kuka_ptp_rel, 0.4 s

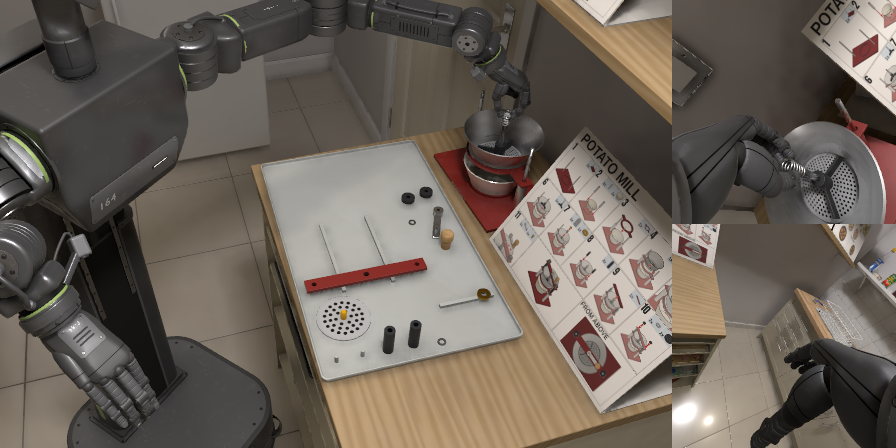R joints 141 87 -119 137 79 -80 51, 401 -298 318, 0 0 -100, 100 0 0, 81, tips 13 -10 103, 18 89 104, 3 90 105, -11 90 102, -24 88 86. L joints 82 79 -83 67 74 -53 25, 524 638 202, 0 0 -100, -85 -53 0, 13, tips 13 -26 104, 20 -51 105, 5 -53 105, -8 -35 47, -18 -35 43. Torso joints 778. Base. Camera 848 -521 1012, -38 60 -70, 84 54 0

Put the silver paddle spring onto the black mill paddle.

R: PTP_REL {A1 -0.03, A2 -0.09, A3 -0.02, A4 -0.05, A5 0.00, A6 0.04, A7 0.04}
L: PTP_REL {A1 -0.32, A2 -0.36, A3 -0.01, A4 -0.79, A5 0.29, A6 0.43, A7 -0.41}
L: GRIP(0.0)
